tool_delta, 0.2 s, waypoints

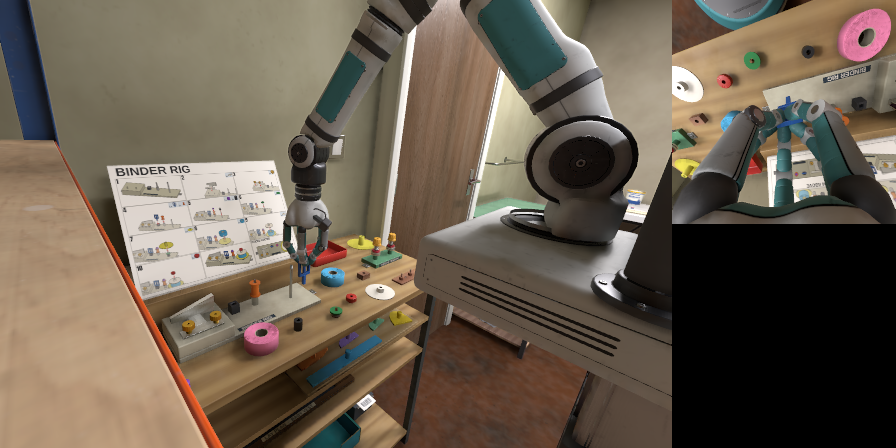R -49 315 677, 2 100 1, -89 1 46, 6, tips 0 -9 146, 15 -6 145, 8 12 146, -5 8 146, -15 -4 146. Base. Camera 458, 2 31 95, 100 -7 0

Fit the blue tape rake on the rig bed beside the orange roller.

R536539497500501503494t499506496i496505498m497492496r504490494l508502496 B500500500
